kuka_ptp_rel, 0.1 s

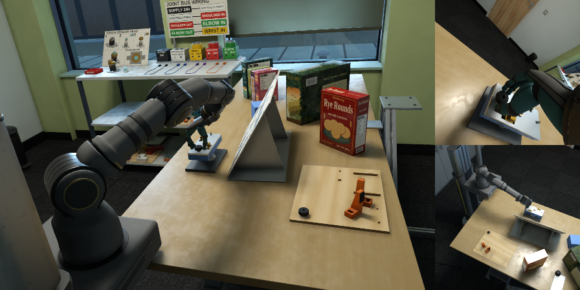R joints 40 61 44 59 -1 70 -93, 573 -63 97, 0 -1 -100, 21 98 -1, 31, tips 13 17 105, 20 61 106, 6 61 106. Torso joints 469. Base. Camera -431 -480 586, 86 30 -41, 29 -95 -9

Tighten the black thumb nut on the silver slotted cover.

PTP_REL {A1 -0.03, A2 0.04, A3 0.01, A4 -0.07, A5 -0.02, A6 0.02, A7 0.01}
GRIP(31.6)
